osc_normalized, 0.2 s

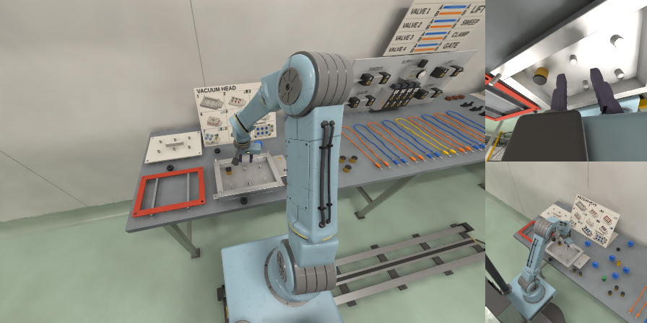R 497 68 84, 0 0 -100, -26 -97 0, 34. Base. Camera 17 168 625, 65 -14 -75, -21 -98 0

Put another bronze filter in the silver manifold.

[-0.124, -0.258, 0.006, 0.002, -0.002, -0.024, -0.05, 0.000, 0.000, 0.000]
